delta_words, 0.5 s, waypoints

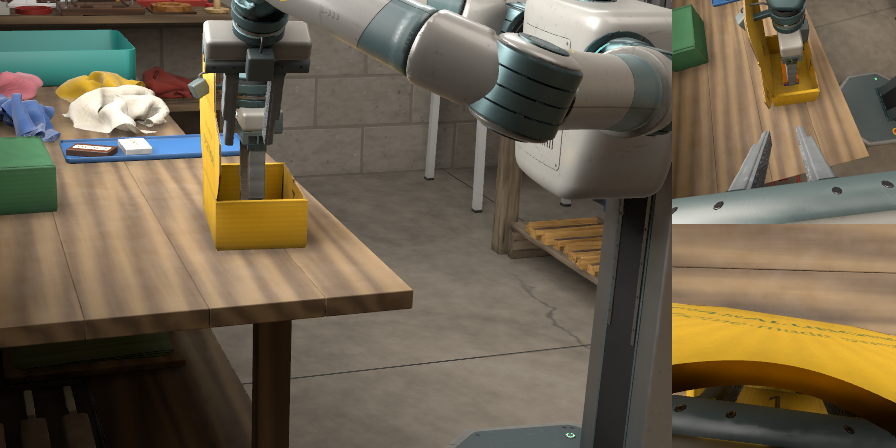R -115 517 1686, 0 100 0, -20 0 98, 85. L -104 340 1444, -10 88 47, 98 0 20, 40. Base. Camera 549, 1 30 95, 100 -3 0

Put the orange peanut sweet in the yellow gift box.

R down 1 open 15 L right 0 tipaway 0 B500500500
